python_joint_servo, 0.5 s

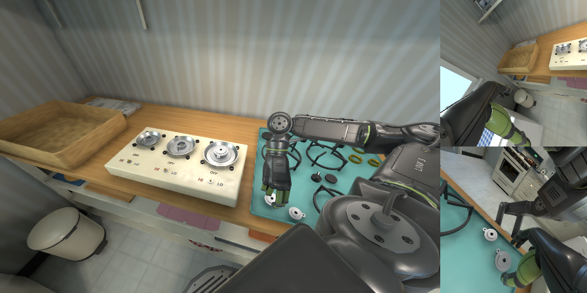R joints 77 90 -82 127 122 -97 -105, 208 -326 926, -1 0 -100, -81 59 1, 63, tips 15 7 124, 24 86 125, 6 86 125, -10 40 66, -22 39 59. L joints 27 122 18 102 122 -89 20, 302 387 1289, 0 0 -100, -100 0 0, 96, tips 15 12 123, 21 -106 124, 4 -106 125, -13 -107 122, -28 -104 102. Torso joints 388. Base. Head -32 43. Camera 90 -44 1363, 62 -38 -68, -52 -85 0
right.servo_j([1.341, 1.568, -1.439, 2.221, 2.135, -1.687, -1.839])
right.gripper.move(0.063)
right.move_thumb(0.015, 0.007, 0.124)
right.move_index(0.024, 0.086, 0.125)
right.move_middle(0.006, 0.086, 0.125)
right.move_ring(-0.010, 0.040, 0.066)
right.move_little(-0.022, 0.039, 0.059)
left.servo_j([0.474, 2.130, 0.315, 1.777, 2.132, -1.559, 0.342])
left.gripper.move(0.096)
left.move_thumb(0.015, 0.012, 0.123)
left.move_index(0.021, -0.106, 0.124)
left.move_middle(0.004, -0.106, 0.125)
left.move_ring(-0.013, -0.107, 0.122)
left.move_little(-0.028, -0.104, 0.102)
torso.move(0.388)
base.move(0.000, 0.000, 0.000)
head.move(-0.550, 0.750)

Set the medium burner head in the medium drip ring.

right.servo_j([1.314, 1.571, -1.457, 2.215, 2.108, -1.653, -1.857])
right.gripper.move(0.061)
right.move_thumb(0.015, 0.011, 0.124)
right.move_index(0.024, 0.084, 0.125)
right.move_middle(0.006, 0.084, 0.125)
right.move_little(-0.021, 0.039, 0.059)
